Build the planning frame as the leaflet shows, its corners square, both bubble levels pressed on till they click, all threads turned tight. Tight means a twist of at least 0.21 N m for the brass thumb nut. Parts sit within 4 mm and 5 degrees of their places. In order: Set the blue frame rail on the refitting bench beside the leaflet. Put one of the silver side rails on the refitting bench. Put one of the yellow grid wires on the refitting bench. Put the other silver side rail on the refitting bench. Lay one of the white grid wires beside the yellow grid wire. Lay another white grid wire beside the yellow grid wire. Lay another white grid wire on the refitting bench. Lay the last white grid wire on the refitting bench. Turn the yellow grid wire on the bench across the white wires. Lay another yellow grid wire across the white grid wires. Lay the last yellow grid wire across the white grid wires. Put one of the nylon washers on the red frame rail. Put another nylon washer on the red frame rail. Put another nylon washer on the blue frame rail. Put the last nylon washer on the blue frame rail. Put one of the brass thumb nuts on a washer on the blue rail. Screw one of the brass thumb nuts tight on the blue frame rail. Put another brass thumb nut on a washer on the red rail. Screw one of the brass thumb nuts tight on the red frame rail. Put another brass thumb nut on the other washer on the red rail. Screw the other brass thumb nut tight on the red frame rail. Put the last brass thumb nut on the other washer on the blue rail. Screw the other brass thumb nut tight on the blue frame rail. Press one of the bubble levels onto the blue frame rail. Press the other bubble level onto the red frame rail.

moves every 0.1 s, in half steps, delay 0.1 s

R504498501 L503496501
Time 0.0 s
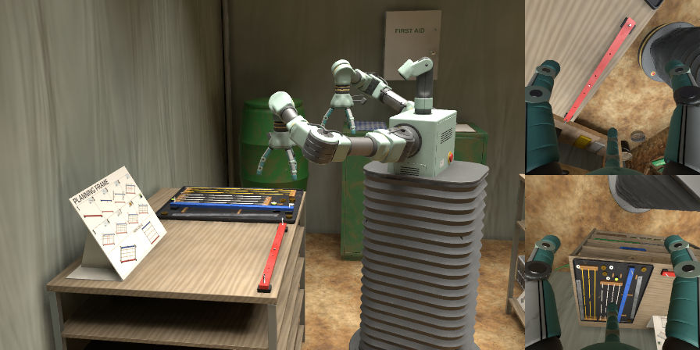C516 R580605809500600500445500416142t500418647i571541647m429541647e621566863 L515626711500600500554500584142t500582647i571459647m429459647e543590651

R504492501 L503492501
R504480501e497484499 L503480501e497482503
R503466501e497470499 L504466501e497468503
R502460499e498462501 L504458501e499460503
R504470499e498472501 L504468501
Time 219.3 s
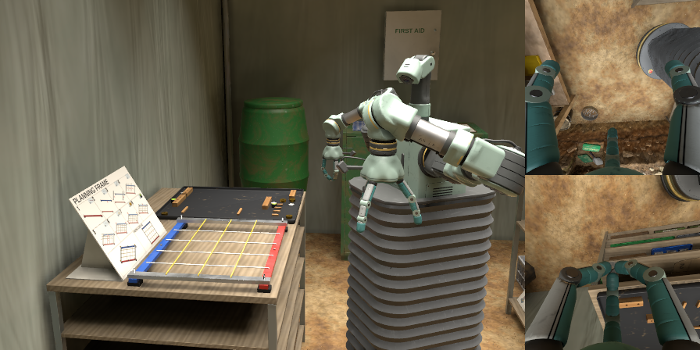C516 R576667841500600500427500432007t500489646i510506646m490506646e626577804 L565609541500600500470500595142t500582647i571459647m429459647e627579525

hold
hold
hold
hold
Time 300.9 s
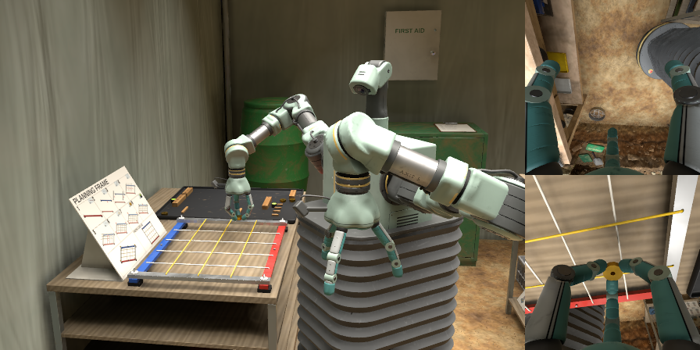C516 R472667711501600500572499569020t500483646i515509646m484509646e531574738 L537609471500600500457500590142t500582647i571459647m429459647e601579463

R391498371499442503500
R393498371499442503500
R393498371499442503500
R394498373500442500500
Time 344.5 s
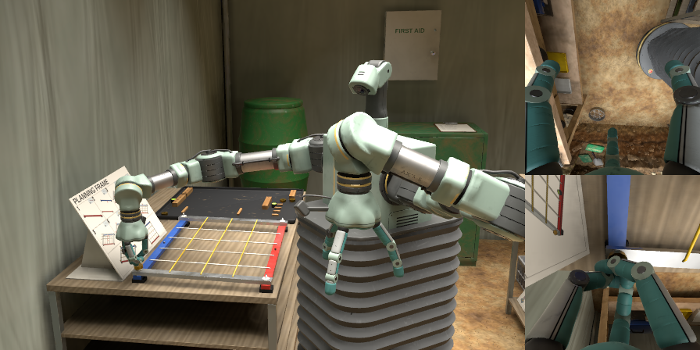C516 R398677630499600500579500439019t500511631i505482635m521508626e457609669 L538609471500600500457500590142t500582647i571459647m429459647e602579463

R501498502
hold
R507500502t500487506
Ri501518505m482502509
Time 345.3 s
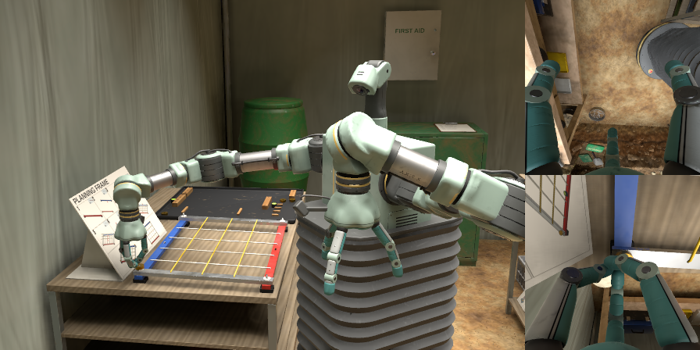C516 R397676630499600500579501439004t500492644i512490642m502507640e457609668 L537609471500600500457500590142t500582647i571459647m429459647e602579464

R511500494i505530507m470503512
R511494494i506529507m498499500
R510482497i509527507m510498496
R507472502i511521507m512497496
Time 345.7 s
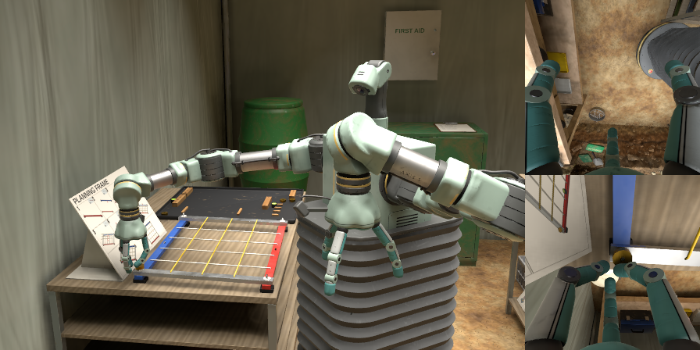C516 R398675629499600500579500439016t500487647i507510644m479509650e457608668 L538610471500600500457500590142t500582647i571459647m429459647e602579464

R504466505499500498500i508507504
R501464504i497490499m503499499
R503472501i496483497
Ri495486497
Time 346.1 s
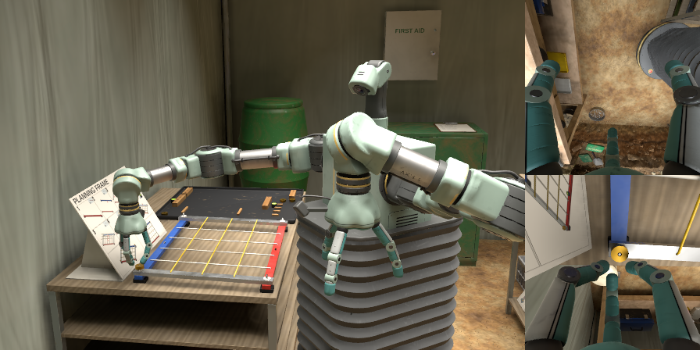C516 R398670630500600500579500439017t500487647i515518649m488506647e457606669 L538609471500600500457500590142t500582647i571459647m429459647e602579463

hold
R503496501
hold
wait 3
R503500501
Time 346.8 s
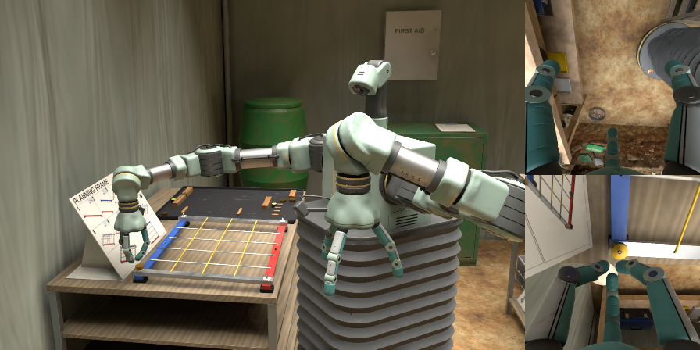C516 R398669630500600500579499439011t500487647i511507647m488506647e457604669 L538609471500600500457500590142t500582647i571459647m429459647e602579463

hold
hold
hold
R503498503500496500500
R504498505500478500500t500492500i508504500m493504500
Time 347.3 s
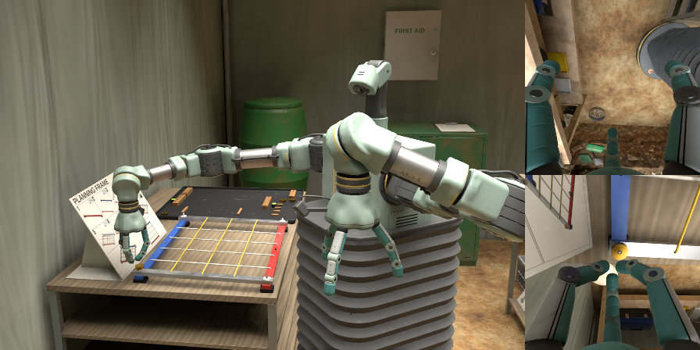C516 R398669630500600500579499439011t500487647i511507647m488506647e457605669 L538609471500600500457500590142t500582647i571459647m429459647e602579463

R506498506500456500500t500487500i511506500m489507500
R509496508500426500500
R511494509500402500500
R513494513501384502500
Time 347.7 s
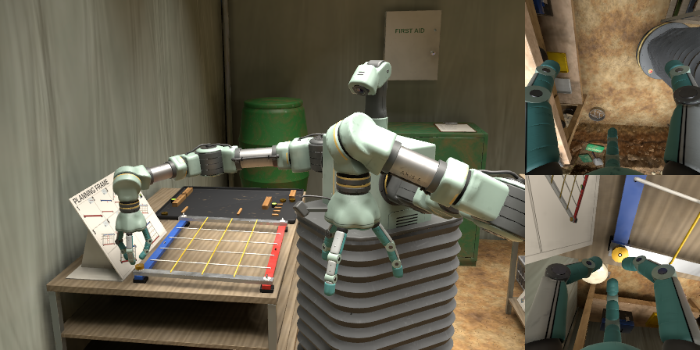C516 R399669630501600500592499461033t500475647i521512647m479512647e457604670 L538610471500600500457500590142t500582647i571459647m429459647e602579463

R513494513501374502500
R513494513500372500500
R512494511500378500500
R512494511500394500500
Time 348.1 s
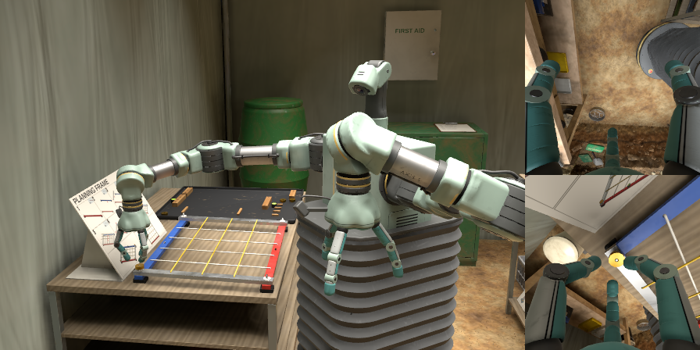C516 R400669632500600500596500529036t500474647i522513647m477513647e458602673 L538609471500600500457500590142t500582647i571459647m429459647e602579463

R509496510500414500500
R508498506500444500500
hold
hold
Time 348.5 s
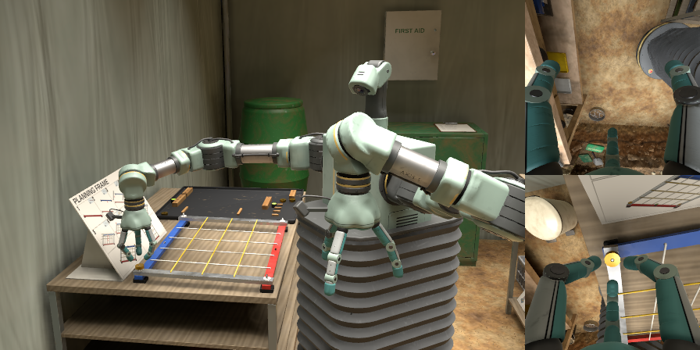C516 R401669633500600500573500568036t500474647i522513647m477513647e458600675 L538609471500600500457500590142t500582647i571459647m429459647e602579463

hold
hold
R503508501
R503520501
R503534501
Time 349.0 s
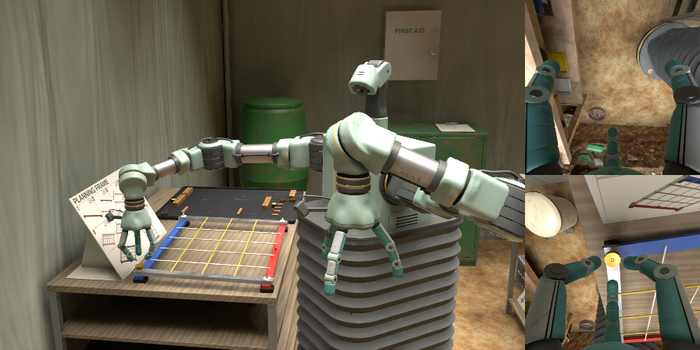C516 R402669633500600500572500570036t500474647i522513647m477513647e458600675 L538609471500600500457500590142t500582647i571459647m429459647e602579464

R501540502
R501538502
R501530502
hold
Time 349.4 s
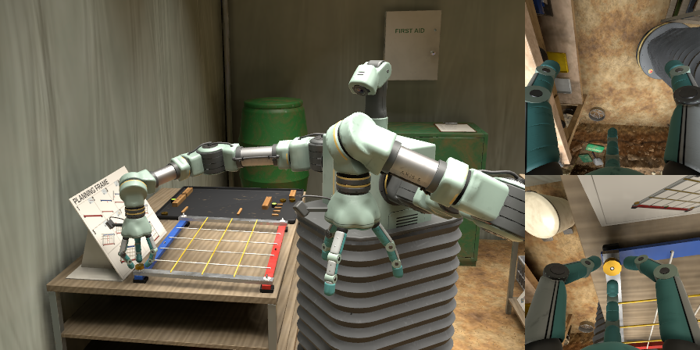C516 R401675633500600500572500569036t500474647i522513647m477513647e458603674 L538609471500600500457500590142t500582647i571459647m429459647e602579464

R503506501
hold
Rt500505500i496497500m505497500
R503498501t500507499i495497499m506497499
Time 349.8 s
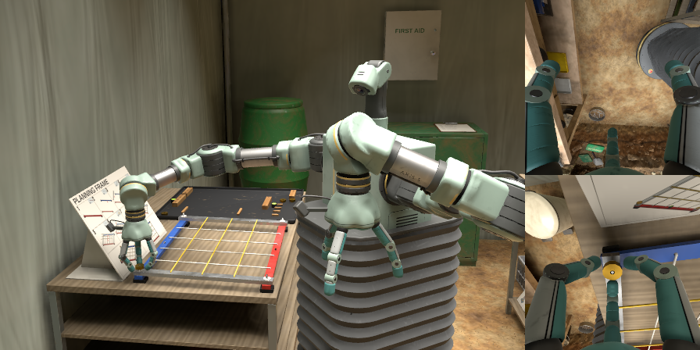C516 R401677633500600500572500569036t500474647i522513647m477513647e458605674 L538609471500600500457500590142t500582647i571459647m429459647e602579463

Rt500508497i491495496m509494496
Rt500503500i497498500m503498500
Rt500501500m501499500
Rt500510496i489493495m512493494
Rt500518491i478487486m523487486
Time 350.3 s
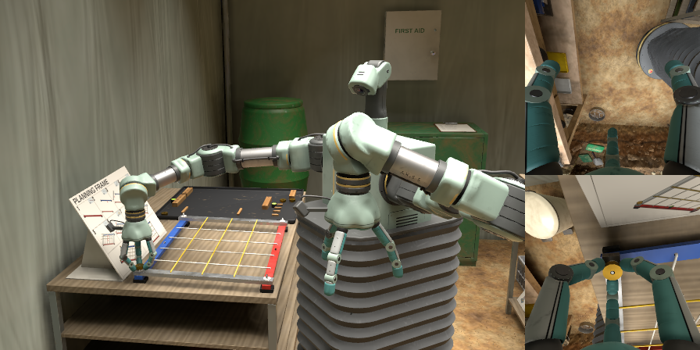C516 R401677633500600500572500569025t500479647i518510647m483510647e458605674 L538609471500600500457500590142t500582647i571459647m429459647e602579463

Rt500523488i473485481m527485482
Rt500522488i474486482
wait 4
R504494501
hold
hold
hold
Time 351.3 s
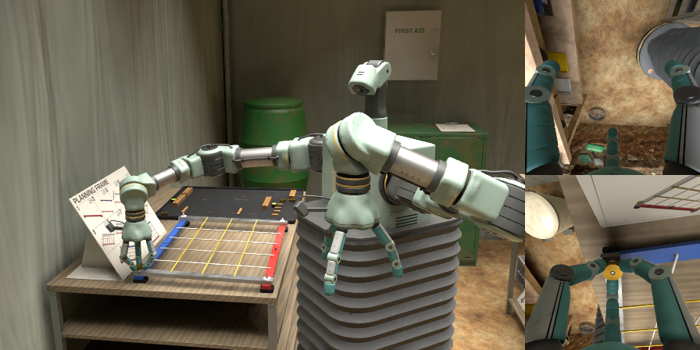C516 R401677633500600500572500569020t500482646i516509645m484509645e458605674 L537609471500600500457500590142t500582647i571459647m429459647e602579464

R504494499
R503494495
R503494489
R501494483
R501494477
R500494473
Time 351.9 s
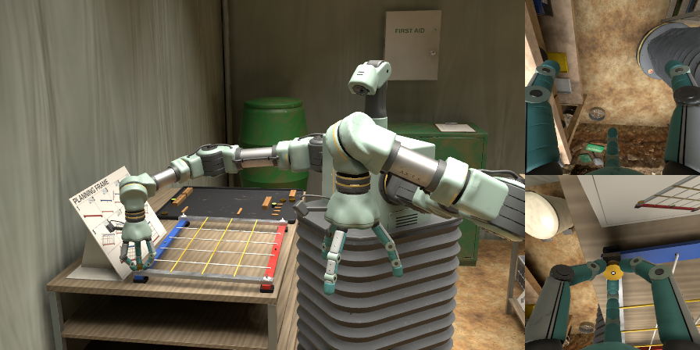C516 R401677632500600501572500569020t500482645i516509645m485510645e458605673 L537609471500600500457500590142t500582647i571459647m429459647e602579464

R500494473
R500494475t500519489m525484482
R500494479
R501494483
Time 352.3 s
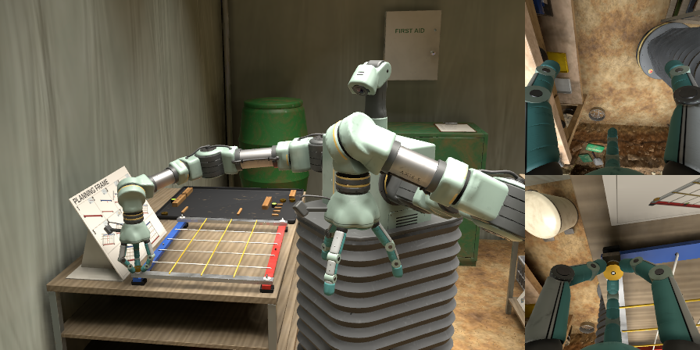C516 R401677629500600501572500569020t500482645i516509645m485510645e457605670 L537609471500600500457500590142t500582647i571459647m429459647e602579464

hold
hold
hold
Rt500519490i473486481
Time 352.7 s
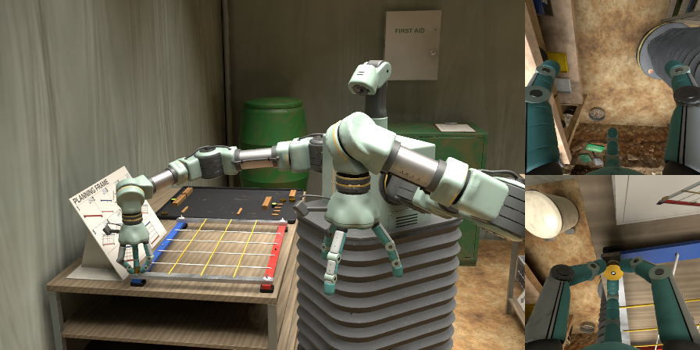C516 R401677627500600501572499569020t500482645i516509645m485510645e457605668 L537609471500600500457500590142t500582647i571459647m429459647e602579464

R503494495498498501500
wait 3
R502494493
R501494491
R503494489
hold
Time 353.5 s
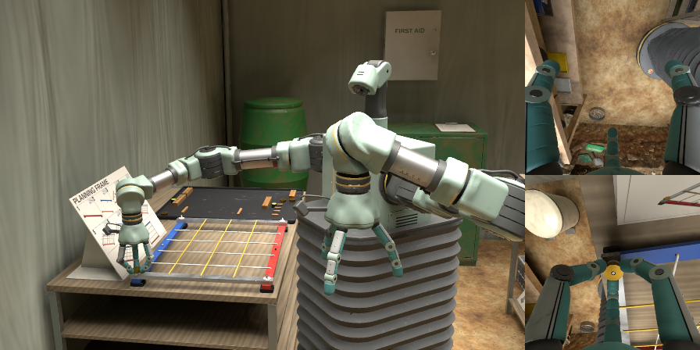C516 R401677627500600500572500570020t500482645i516510645m485510645e457605668 L537609471500600500457500590142t500582647i571459647m429459647e602579463

R501494491
R501494491
hold
R502494493
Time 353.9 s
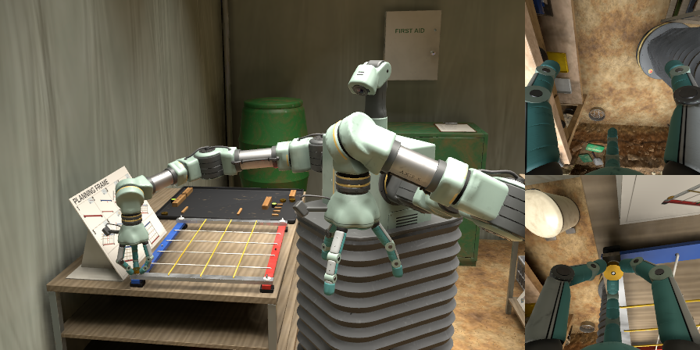C516 R400677626500600500572500570020t500482645i516510645m485510645e457605667 L537609471500600500457500590142t500582647i571459647m429459647e602579463

hold
hold
R503494497501530502500t500522487i469483476m530482477
R503494501501560502500t500523486i468483475m531482476
R503494501498588501500
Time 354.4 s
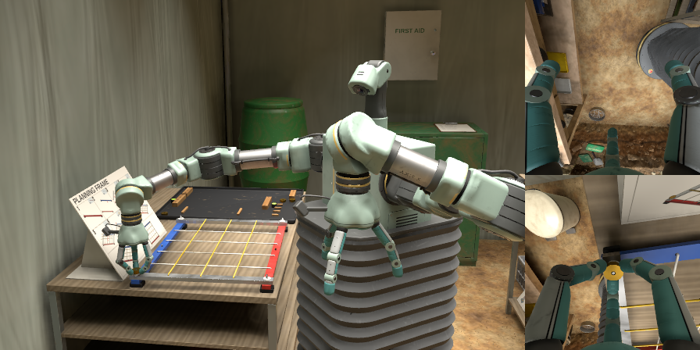C516 R400677625500600500573500568020t500483645i516509645m485510645e457605667 L537609471500600500457500590142t500582647i571459647m429459647e602579463

R503494501498592501500t500523487i467485475m530480476
R503494501498568501500i466486475m529479476
R503494501501540502500
Ri466487475
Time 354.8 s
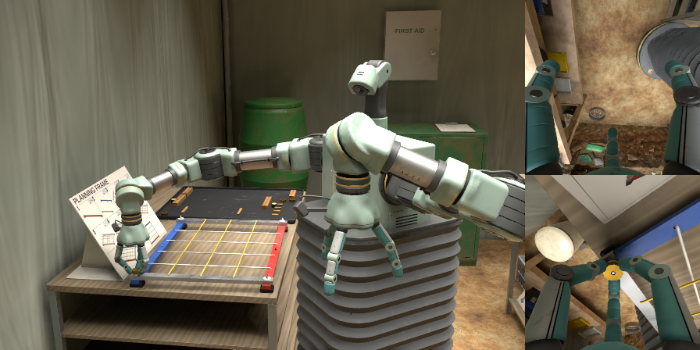C516 R400678626500600500596500528020t500483645i517507645m486511645e457606667 L537609471500600500457500590142t500582647i571459647m429459647e602579464

Rt500521488i468489478m526480479
R502494499500500500500t500515493i474492485m520484486
Ri474492485
Rt500517491i473491483m523483484
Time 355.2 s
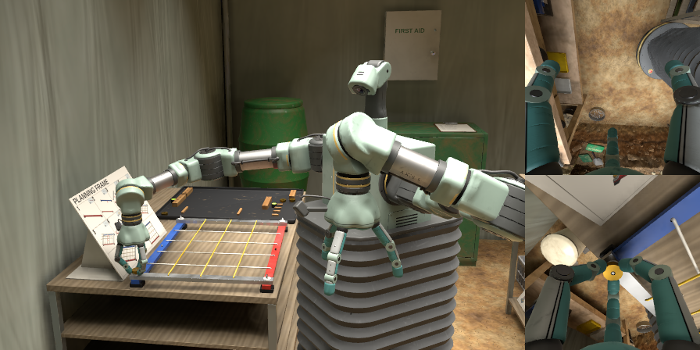C516 R400677626500600501598500522020t500482645i516508645m485510645e457606667 L537609471500600500457500590142t500582647i571459647m429459647e602579464

Rt500520489i470489480m526482481
R504494499500516500500t500524486i467486475m530480476
R504494501500546500500
R504494501500574500500
